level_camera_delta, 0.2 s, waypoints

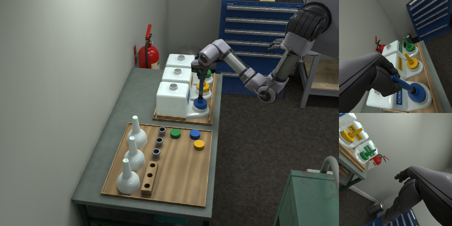R 619 999 1751, -23 77 60, -81 -49 33, 96, tips 15 -12 123, 26 105 124, 5 106 125, -16 106 122, -40 102 103. L 154 980 1481, -1 100 1, 27 1 -96, 11, tips 14 -31 125, 21 -58 126, 5 -56 125, -12 -43 56, -28 -40 51. Base. Camera 1234, -1 63 77, 100 1 0

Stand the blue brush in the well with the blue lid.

R500500500t500500500i500500500r500500500 L500501500500500500489t502483495i499510496m500507496r500500500l500501501 B500500500
